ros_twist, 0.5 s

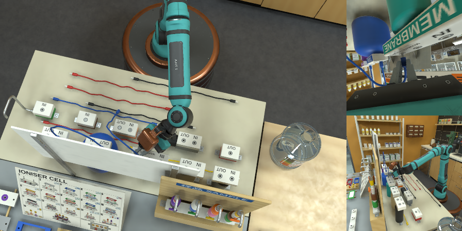R 815 213 1002, 78 -41 -47, 46 89 -1, 12. Base. Camera 1116 418 2494, -32 -10 -94, -43 90 5

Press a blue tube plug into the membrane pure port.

twist: {linear: {x: -0.001, y: -0.001, z: -0.032}, angular: {x: 0.00, y: 0.00, z: 0.00}}
gripper: {position: 0.000}
cmd_vel: {linear: {x: 0.000, y: 0.000}, angular: {z: 0.000}}
